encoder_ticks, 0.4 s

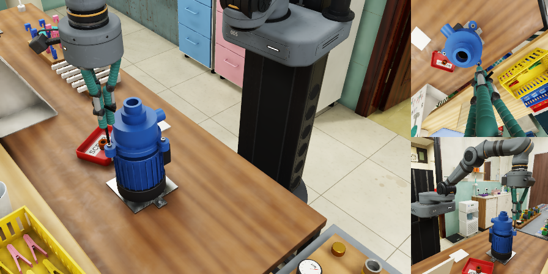R joints -16 13 45 49 -32 102 155, 677 68 227, 1 0 -100, 7 100 0, 4. Torso joints 751. Base. Camera 1048 639 732, -58 -50 -64, -66 75 1
1867,2195,2564,2607,1684,3214,3814,4,751,0,0,2048

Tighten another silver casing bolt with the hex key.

1950,2085,2556,2624,1693,3201,3254,0,751,0,0,2048
